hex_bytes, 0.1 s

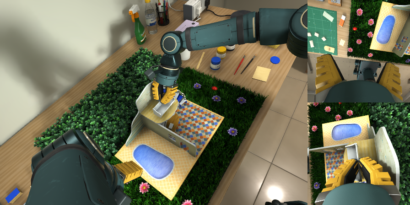R -51 528 432, -31 86 -40, -79 0 61, 0. L -144 420 92, 0 100 0, 62 0 79, 87. Camera 1448, -12 78 62, 99 15 0

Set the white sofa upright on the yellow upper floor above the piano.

7EC80182B80E7F47F8FFF8007FF800800800800009
